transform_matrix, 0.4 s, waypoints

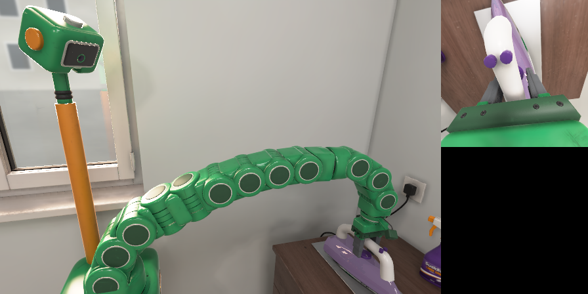R 857 -77 98, 0 0 -100, -100 1 0, 49. Camera 231 -617 674, 21 93 -29, 97 -22 0
matrix: -0.007 -1.000 -0.004 0.857 -1.000 0.007 -0.003 -0.077 0.003 0.004 -1.000 0.098; gripper: 0.049

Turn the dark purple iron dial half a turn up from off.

matrix: 0.262 -0.965 -0.004 0.858 -0.965 -0.262 -0.004 -0.077 0.003 0.005 -1.000 0.099
